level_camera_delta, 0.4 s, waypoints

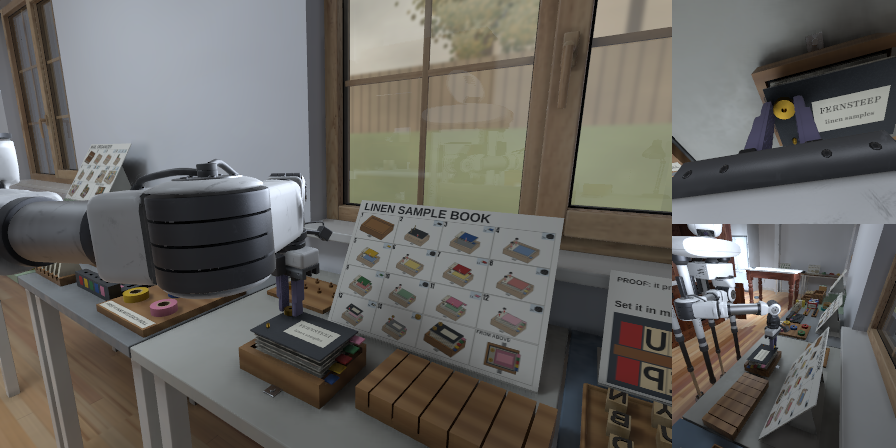R -90 301 644, 0 100 1, 80 1 -61, 25. Base. Camera 392, 0 21 98, 100 1 0

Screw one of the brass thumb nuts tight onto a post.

R500500500501598501488 B500500500
